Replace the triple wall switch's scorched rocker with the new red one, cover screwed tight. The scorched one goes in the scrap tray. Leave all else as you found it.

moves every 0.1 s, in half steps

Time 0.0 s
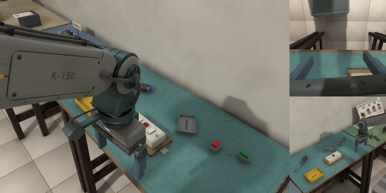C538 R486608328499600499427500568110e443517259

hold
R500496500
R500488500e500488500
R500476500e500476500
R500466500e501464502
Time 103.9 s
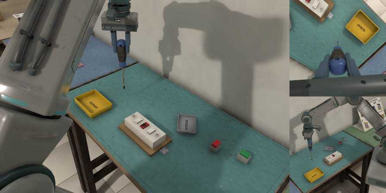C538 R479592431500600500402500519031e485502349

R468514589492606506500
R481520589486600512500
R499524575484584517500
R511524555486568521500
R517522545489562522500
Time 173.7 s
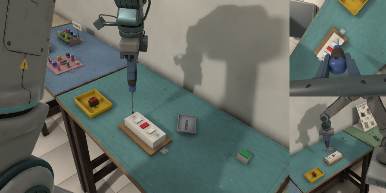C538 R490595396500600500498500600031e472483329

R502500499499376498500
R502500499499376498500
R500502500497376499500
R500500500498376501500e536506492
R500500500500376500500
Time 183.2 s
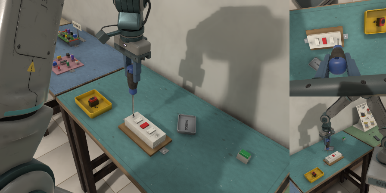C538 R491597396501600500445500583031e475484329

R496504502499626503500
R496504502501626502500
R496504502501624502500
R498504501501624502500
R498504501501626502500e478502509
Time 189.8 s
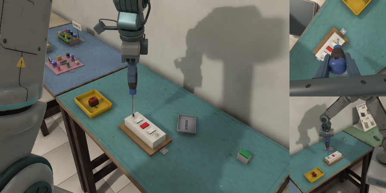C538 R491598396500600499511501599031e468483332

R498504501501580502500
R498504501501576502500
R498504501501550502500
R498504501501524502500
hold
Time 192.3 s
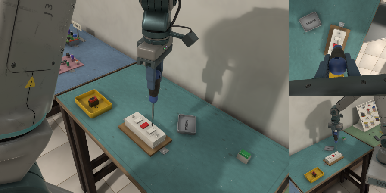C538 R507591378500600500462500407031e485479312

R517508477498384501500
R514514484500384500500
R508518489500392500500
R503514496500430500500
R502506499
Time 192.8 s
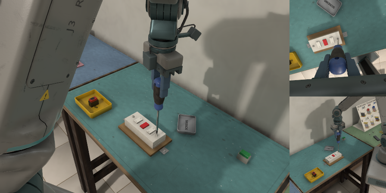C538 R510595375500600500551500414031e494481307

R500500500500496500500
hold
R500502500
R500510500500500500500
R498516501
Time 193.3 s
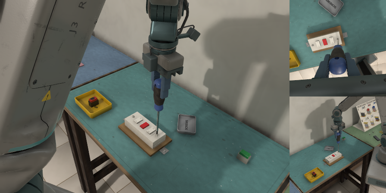C538 R510596374500600499553500415031e494482308

hold
R499506498
hold
hold
R502504499500548500500
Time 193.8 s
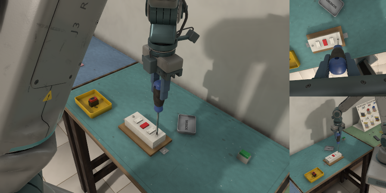C538 R510597375500600500550500414031e495482308

R502506499500596500500
R502506499500618500500
R502506499498620501500
R502506499498620501500
R501506497498620501500
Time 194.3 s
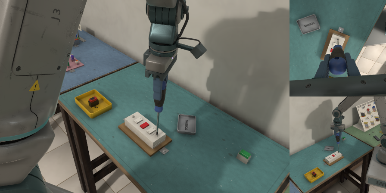C538 R510597375500600500451500413031e488480312

R501506497500620500500
R500506496500620500500
R499506498498622501500
R499506498498622501500
R499506498499620503500
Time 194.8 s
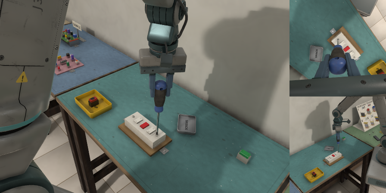C538 R510597374501600500400501501031e481479315

R498506496501620502500
R498504496499620503500
R499504498499622503500
R497504499499622503500
R496506497499620503500
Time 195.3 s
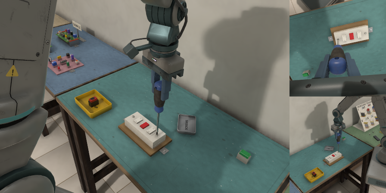C538 R510597374500600500454500589031e476479318

R497504499500620500500
R497504499501620502500
R497504499499620503500e489502513
R497504499501620502500
R497504499501622502500
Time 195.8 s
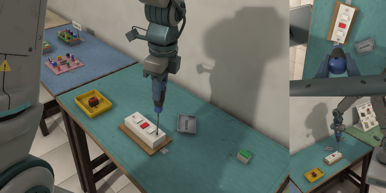C538 R510597374500600500555500583031e471479321

R498504501501622502500
R498504501499620503500
R498504501499612503500
R498494501500574500500
R498486501500522500500
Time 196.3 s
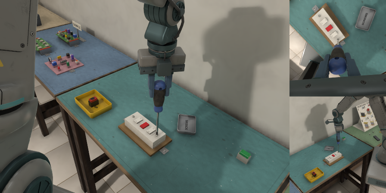C538 R509596374501600500599499513031e466479324

R499484498498456501500
R501492497498406501500
R502498499500382500500
R502500499500378500500
R502500499500376500500
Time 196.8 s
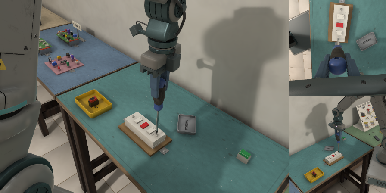C538 R510595374500600500553500585031e469478321

R502500499500376500500
R502500499500376500500
R502500499499376498500
R500500500497376499500
R500500500498376501500
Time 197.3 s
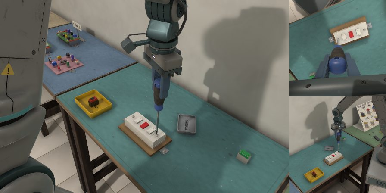C538 R510595374500600499447501584031e474478318

R503500501500376500500
R503500501500376500500
R500502500499376498500
R500502500499376498500
R500500500500376500500e527504486
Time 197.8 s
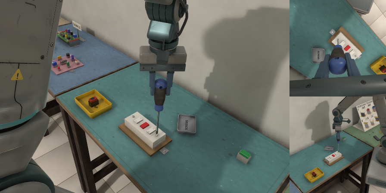C538 R510595374500600500401500489031e479478316

R501498502498376501500
R501500502500376500500
R499500503500376500500
R498500501499376498500
R498500501499376498500
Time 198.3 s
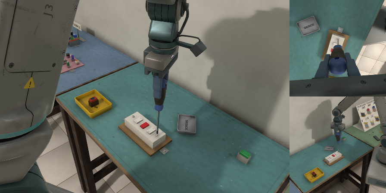C538 R510595375500600499467500406031e485479312

R498502501500376500500
R500500500500384500500
R500500500500426500500
R499500498500472500500
hold
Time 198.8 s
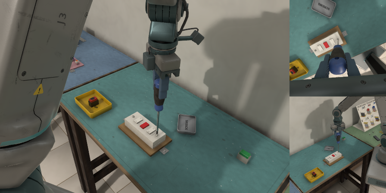C538 R510595375500600500532500405031e490480310

hold
R498500501500500500500
R499502503
R499508503
R500510500
R500508500
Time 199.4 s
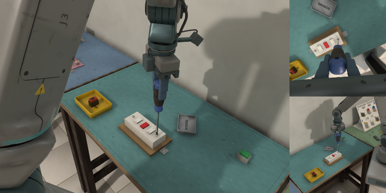C538 R510597375500600500532500405031e490481311

hold
hold
R502504499501550502500
R502506499501600502500
R500506500500622500500
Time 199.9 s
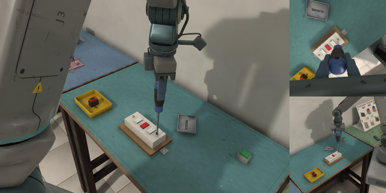C538 R510597375500600500499500400031e489480312

R500506500500624500500
R501506497500626500500
R501506497501626502500
R501506497499626503500
R499506498498626501500
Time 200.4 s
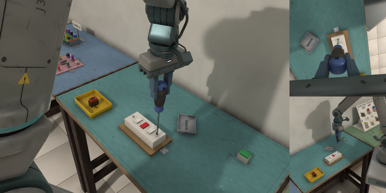C538 R510597375500600500410500456031e482479315

R499506498498626501500
R498506496501626502500
R498506496501626502500
R497506499499626503500
R497506499499626503500
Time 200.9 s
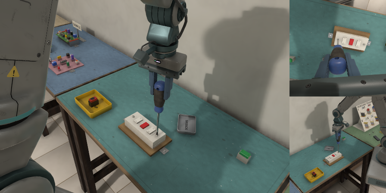C538 R510597374500600500422500562031e476479319

R497506499501626502500
R496506497501626502500
R496506500501626502500
R496506500501624502500e487504514
R496506502501624502500
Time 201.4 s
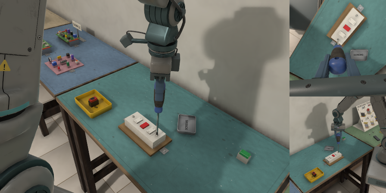C538 R510597374501600500521500598031e471479322

R498506501501626502500
R498506501501626502500
R498506501501626502500
R498504501501618502500
R498496501501576502500
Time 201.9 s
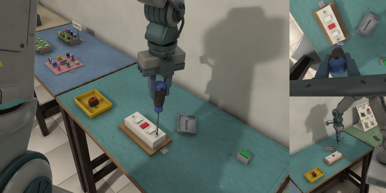C538 R510597374500600500597500525031e466480326

R498486501500522500500
R499484498500456500500
R501492497500406500500
R502500499498382501500
R500500500498378501500
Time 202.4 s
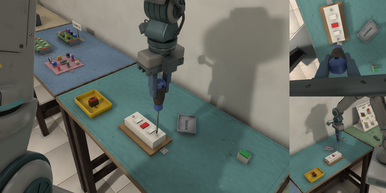C538 R510595374500600499577500563031e467479323

R500498500500376500500
R501500497500376500500
R502500499500376500500
R502500499500376500500
R502500499500376500500
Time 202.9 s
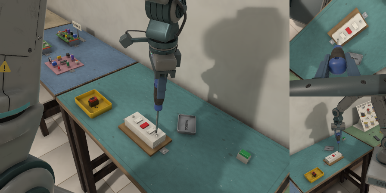C538 R510595374500600500477500597031e472478319

R502500499499376498500
R503500501499376498500
R501500502497376499500
R501502502498376501500
R501502502500376500500
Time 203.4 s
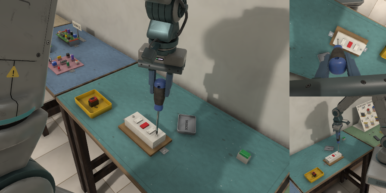C538 R510595374500600499402500522031e477478317

R500500500500376500500
R500498500499376498500
R499500503499376498500
R499500503500376500500
R500500500500378500500e528504485
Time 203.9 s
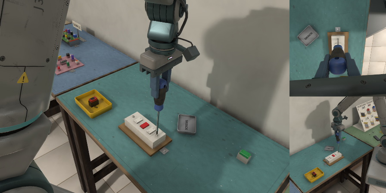C538 R510595375500600500438500422031e482479314

R500500500500378500500
R498502501500376500500
R498500501500384500500
R499500498500426500500
R499500498500470500500
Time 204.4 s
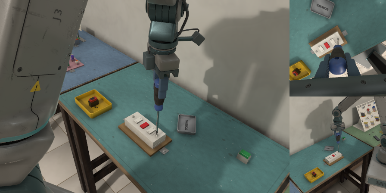C538 R510595375500600500530500405031e489480311

hold
hold
R501500502
R501502502
R501506502
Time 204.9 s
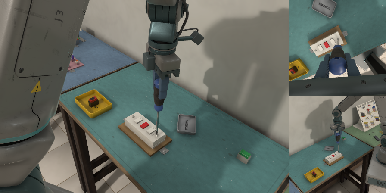C538 R510596375500600500532500405031e489480311

R500510500
R499508498
R500506500
R500506500500500500500
hold
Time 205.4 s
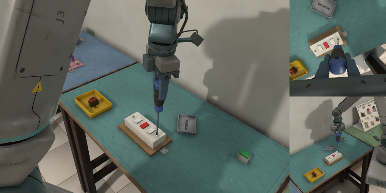C538 R510597375500600500532500405031e489480312

R500506500500508500500
R502506499500550500500
R502506499500594500500
R502504499500618500500
R502504499500624500500
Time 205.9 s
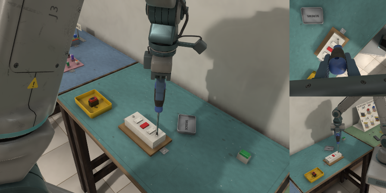C538 R510597375500600500478500402031e486480314

R501504497500626500500
R501504497500626500500
R499504498500626500500
R499504498500626500500
R499504498500626500500
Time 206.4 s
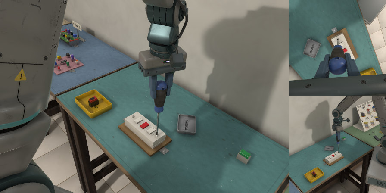C538 R510597375500600500403500477031e480479317

R499504498501626502500
R499504498501626502500
R499504498501626502500
R497504499501626502500
R497504499501626502500
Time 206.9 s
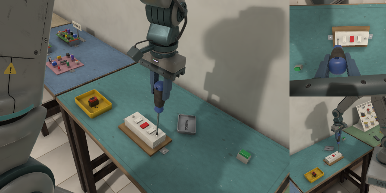C538 R510597374500600500438500578031e474479320

R497504499501624502500
R497504499501624502500
R496504500501626502500
R496504502501626502500
R496504502501626502500
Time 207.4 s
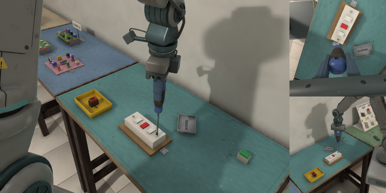C538 R510597374501600500543500590031e469479324

R498504501501626502500
R498504501501626502500
R498502501501616502500
R498494501500576500500
R498486501500522500500
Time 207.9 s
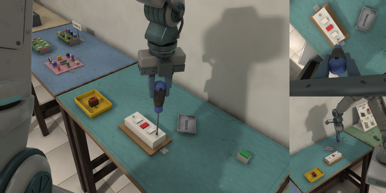C538 R510597375500600500599500515031e463480327

R500484500500456500500
R502492499500406500500
R502498499500382500500
R501500497498376501500
R501500497498376501500
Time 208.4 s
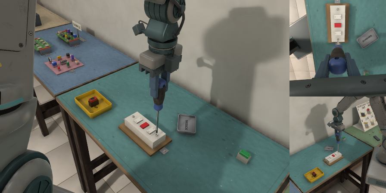C538 R510595374500600500562500579031e467479323

R502500499500376500500
R502500499500376500500
R502500499500376500500
R500500500500376500500
R501500502500376500500
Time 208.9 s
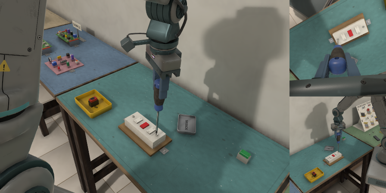C538 R510595374500600500456500590031e472478320

R503500501499376498500
R503500501499376498500
R501500502499376498500
R500500500500378500500
R500500500498376501500
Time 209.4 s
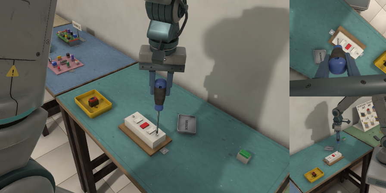C538 R510595374500600500400500500031e477478317

R501500502497376499500
R499500503499376498500
R498500501500376500500
R499500498500376500500
R500500500500376500500
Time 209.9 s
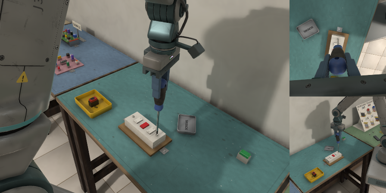C538 R510595375500600500456500410031e482479315

R498500501500376500500e530506484
R498500501500384500500
R500500500500426500500
R498500501500472500500
R498500501
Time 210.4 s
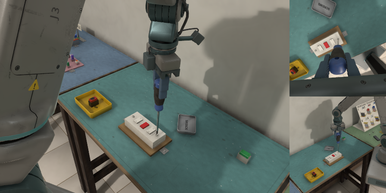C538 R510595375500600500532500405031e487480312

R500500500500500500500
hold
R500500500
R500506500
R500512500
